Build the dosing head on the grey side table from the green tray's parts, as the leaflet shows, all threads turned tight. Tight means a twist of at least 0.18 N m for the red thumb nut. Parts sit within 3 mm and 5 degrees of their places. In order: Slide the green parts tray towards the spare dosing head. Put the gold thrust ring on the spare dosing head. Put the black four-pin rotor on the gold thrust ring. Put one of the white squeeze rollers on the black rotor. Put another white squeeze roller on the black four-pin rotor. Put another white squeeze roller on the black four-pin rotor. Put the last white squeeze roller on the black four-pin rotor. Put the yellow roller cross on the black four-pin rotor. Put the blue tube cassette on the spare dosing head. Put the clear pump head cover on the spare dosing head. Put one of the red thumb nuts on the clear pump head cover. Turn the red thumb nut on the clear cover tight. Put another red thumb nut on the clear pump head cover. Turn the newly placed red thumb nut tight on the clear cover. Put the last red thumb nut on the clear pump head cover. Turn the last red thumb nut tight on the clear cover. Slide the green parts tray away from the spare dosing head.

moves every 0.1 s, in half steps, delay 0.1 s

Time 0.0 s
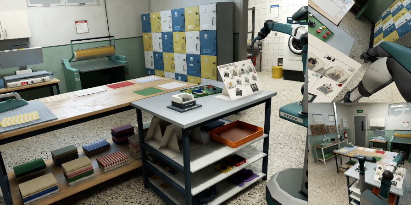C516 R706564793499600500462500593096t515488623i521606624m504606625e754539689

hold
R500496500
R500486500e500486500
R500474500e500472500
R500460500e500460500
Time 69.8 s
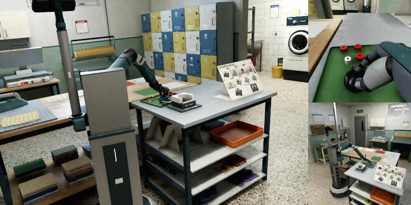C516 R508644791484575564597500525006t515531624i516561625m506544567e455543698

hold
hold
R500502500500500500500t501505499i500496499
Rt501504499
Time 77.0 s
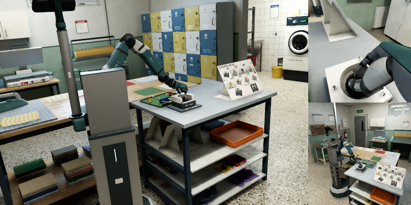C516 R543620719511579561598501481012t516528624i516567625m507543570e456515661

R422506573482466498500m500500502
R418516573482466498500m499500502
R416522569482464498500
R414522565482464498500m500501502
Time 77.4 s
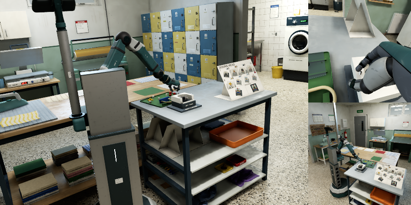C516 R528620731499585552600499503012t516528624i516567625m507543573e450513664

R412524561482464496500m500501501
R412522557484464496500
R410522555484464496500
R410522551484464496500
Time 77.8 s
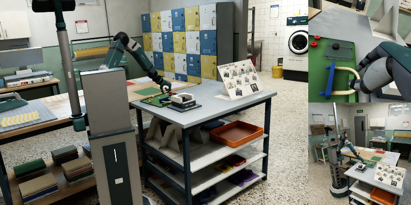C516 R510625743490592539596498529012t516528624i516567625m506544574e446513669

R412522545486466496500
R418520539488468496500
R428516530488472496500
R440514524490476496500
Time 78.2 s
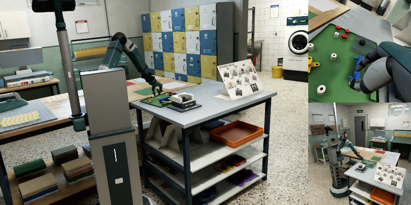C516 R492629751486596526586499552012t516528624i516567625m506544574e442514674

R454510518494482498500
R464508514496488498500
R480504508498494500500
hold
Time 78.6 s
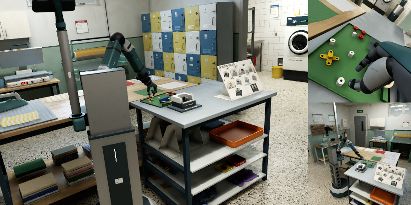C516 R483632754485597519578500563012t516528624i516567625m506544574e439514677

R498500500
hold
R498502502
R496514506500498500500
R492530510500496500500
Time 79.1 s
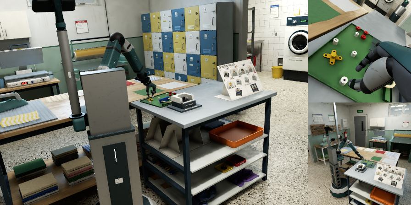C516 R481632755485597518577500564012t516528624i516567625m506544574e439514677

R490538512
R490536512500496500500
R494532508
R498530504
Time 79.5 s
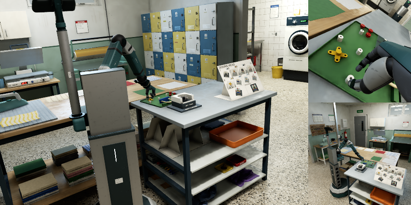C516 R480639757484597517576500565012t516528624i516567625m506544574e441517682

R500524500
R498518500
hold
R500502500
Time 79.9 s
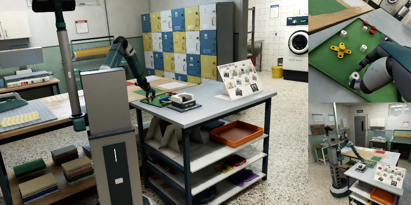C516 R479644757484597517575500566012t516528624i516567625m506544574e442520685

hold
hold
Rt500505500i500495500
hold
Ri500495500
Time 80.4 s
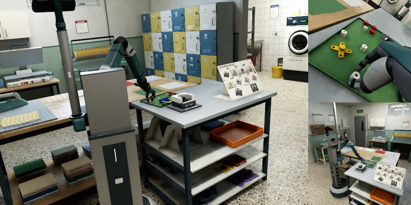C516 R479644757484597517575500566009t516530624i516564626m506544574e442521685

Rt499504500i500495500
Rt499502500i500494500
Rt500503499i500496499
Rt501507498i501493497m500500497
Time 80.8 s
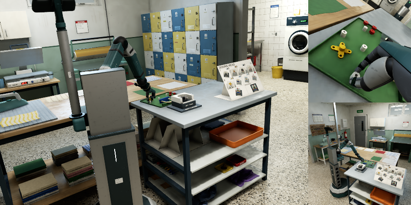C516 R479644757485597517575500566005t515532625i515560626m506544574e442520685

Rt501510497i501492497
R500498500t501509497m500500497
R500486500t501510497i501491497m500500497
R502470498m500500497
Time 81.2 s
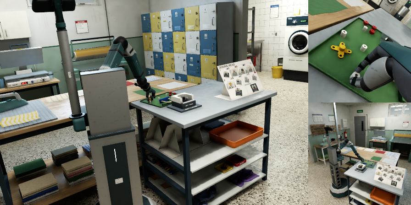C516 R479644757484597517575500566004t515533624i516560625m506544571e442520685

R514454494500502500500m500500497
R530444490500506500500
R556444482500512500500m500500497
R578452471500516500500
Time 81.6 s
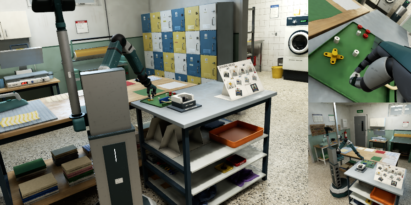C516 R483634756485597518577500563004t515533624i516560625m506544568e441516680

R592462461500520500500
R596468457500520500500m500500497
R596472451500520500500
R596472445500520500500
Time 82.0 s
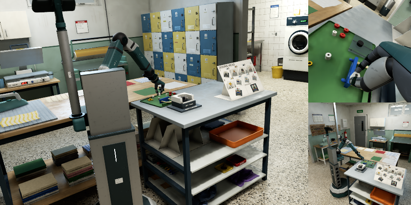C516 R502626749487597520585500552004t515533624i516560625m506544565e444514674

R596472441500522500500
R592474437500520500500
R590474435500520498500
R588472431500520498500
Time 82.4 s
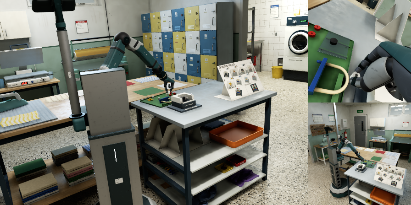C516 R521621737490597521592501539004t515533624i516560625m506544564e449514668

R586474427500520500500
R582474425500520500500
R576482425500518500500
R568490428500516500500
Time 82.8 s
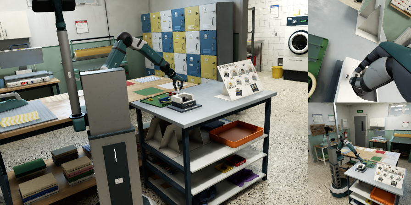C516 R538615723494597523597501525004t515533624i516560625m506544564e453514663

R554508442500514500500
R538524456500510500500
R520532474
R508530488
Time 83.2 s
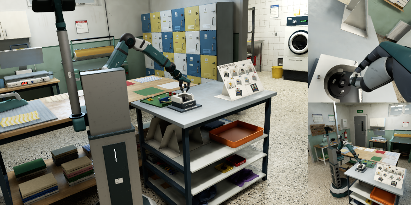C516 R548618713495597523599501516004t515533624i516560625m506544564e458516660

R502518496
R500508498
hold
hold
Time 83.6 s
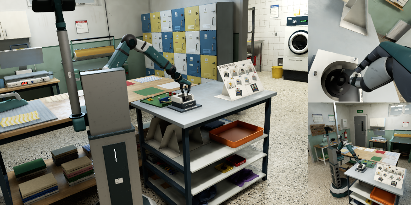C516 R548621712496597523599501516004t515533624i516560625m506544564e460517661

R500500500
R498504500500500498500
R498508500
R498512500
R498512500
